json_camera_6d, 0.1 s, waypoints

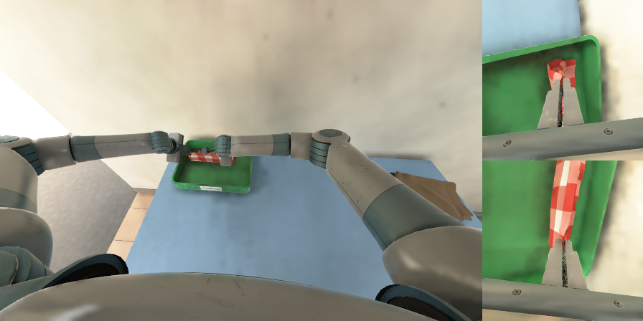R -64 -27 847, -1 10 100, 7 -99 10, 3. L -280 -41 857, 10 10 99, 7 -99 10, 4. Base. Head 5 52. Camera 779, 0 -61 -79
{"right": {"position": [-0.064, -0.027, 0.847], "rotation": [-0.998, -0.066, -0.007, 0.065, -0.993, 0.098], "gripper": 0.003}, "left": {"position": [-0.280, -0.041, 0.857], "rotation": [-0.993, -0.057, 0.102, 0.067, -0.993, 0.098], "gripper": 0.004}, "base": [0.000, 0.000, 0.000], "head": [0.089, 0.909]}

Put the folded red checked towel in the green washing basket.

{"right": {"position": [-0.065, -0.004, 0.847], "rotation": [-0.998, -0.065, -0.009, 0.065, -0.995, 0.077], "gripper": 0.000}, "left": {"position": [-0.282, -0.018, 0.857], "rotation": [-0.994, -0.060, 0.095, 0.067, -0.995, 0.072], "gripper": 0.000}, "base": [0.001, 0.000, 0.000], "head": [0.098, 0.907]}
